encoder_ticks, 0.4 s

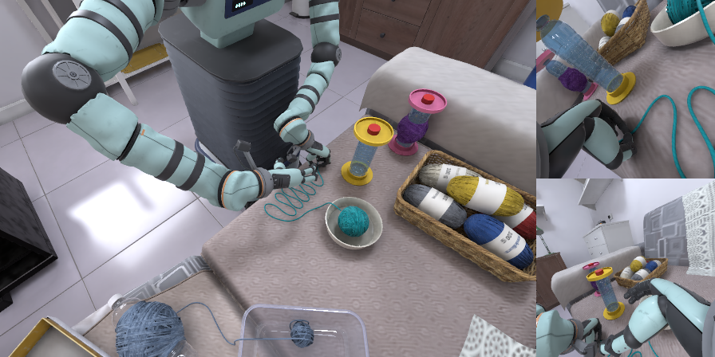R joints 79 75 -102 99 12 39 97, 472 -168 184, -43 76 -50, 87 49 0, 70, tips 13 -2 104, 17 80 105, 4 81 105. L joints 45 1 -62 72 32 -127 164, 429 -9 -3, 1 0 -100, -65 -76 0, 0, tips 14 -33 90, 16 -43 91, 5 -37 56. Torso joints 84. Camera 735 -471 677, -46 37 -81, 67 74 -4
2942,2898,882,3169,2183,2491,3153,70,13,-2,104,17,80,105,4,81,105,2564,2054,1342,2870,2417,606,3913,0,14,-33,90,16,-43,91,5,-37,56,84

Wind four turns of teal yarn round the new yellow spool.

2942,2899,882,3171,2183,2490,3153,70,13,-2,104,17,80,105,4,81,105,2552,2053,1361,2901,2419,569,3912,1,18,-55,74,21,-23,73,5,-38,53,83
